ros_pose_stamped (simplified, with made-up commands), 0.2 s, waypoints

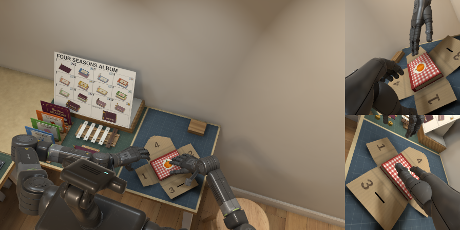R 416 -171 72, -4 -9 -99, 40 91 -10, 36, tips 68 95 78, 26 142 99, 4 150 106, -17 140 103, -39 121 88. L 383 49 95, 27 -22 -94, -73 58 -35, 75, tips 15 -2 124, 21 -92 125, 4 -92 125, -12 -92 122, -28 -93 108. Camera -206 -307 1473, 54 19 -82, 35 -94 2
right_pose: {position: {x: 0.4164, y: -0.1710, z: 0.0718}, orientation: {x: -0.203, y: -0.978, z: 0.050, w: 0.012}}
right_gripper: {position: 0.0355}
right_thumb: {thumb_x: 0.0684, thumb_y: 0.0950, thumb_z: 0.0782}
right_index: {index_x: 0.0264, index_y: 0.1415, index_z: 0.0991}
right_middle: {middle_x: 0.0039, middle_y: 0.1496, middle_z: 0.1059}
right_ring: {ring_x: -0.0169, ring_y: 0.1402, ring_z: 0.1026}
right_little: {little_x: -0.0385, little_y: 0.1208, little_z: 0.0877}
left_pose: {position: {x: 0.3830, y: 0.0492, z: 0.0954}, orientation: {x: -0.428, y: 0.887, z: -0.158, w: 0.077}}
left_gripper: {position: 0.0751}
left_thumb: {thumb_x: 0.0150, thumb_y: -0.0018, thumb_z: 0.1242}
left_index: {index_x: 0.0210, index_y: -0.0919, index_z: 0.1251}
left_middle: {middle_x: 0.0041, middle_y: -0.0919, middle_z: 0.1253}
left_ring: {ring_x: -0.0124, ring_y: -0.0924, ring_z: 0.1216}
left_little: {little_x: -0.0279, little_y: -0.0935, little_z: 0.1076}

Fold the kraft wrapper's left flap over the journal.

right_pose: {position: {x: 0.4170, y: -0.1712, z: 0.0719}, orientation: {x: -0.203, y: -0.978, z: 0.049, w: 0.012}}
right_gripper: {position: 0.0310}
right_thumb: {thumb_x: 0.0566, thumb_y: 0.1025, thumb_z: 0.0756}
right_index: {index_x: 0.0264, index_y: 0.1432, index_z: 0.0967}
right_middle: {middle_x: 0.0039, middle_y: 0.1533, middle_z: 0.1019}
right_ring: {ring_x: -0.0177, ring_y: 0.1448, ring_z: 0.0973}
right_little: {little_x: -0.0401, little_y: 0.1224, little_z: 0.0855}
left_pose: {position: {x: 0.3830, y: 0.0491, z: 0.0954}, orientation: {x: -0.428, y: 0.887, z: -0.159, w: 0.076}}
left_gripper: {position: 0.0748}
left_thumb: {thumb_x: 0.0153, thumb_y: -0.0022, thumb_z: 0.1242}
left_index: {index_x: 0.0210, index_y: -0.0919, index_z: 0.1250}
left_middle: {middle_x: 0.0041, middle_y: -0.0922, middle_z: 0.1253}
left_ring: {ring_x: -0.0125, ring_y: -0.0930, ring_z: 0.1216}
left_little: {little_x: -0.0272, little_y: -0.0937, little_z: 0.1071}
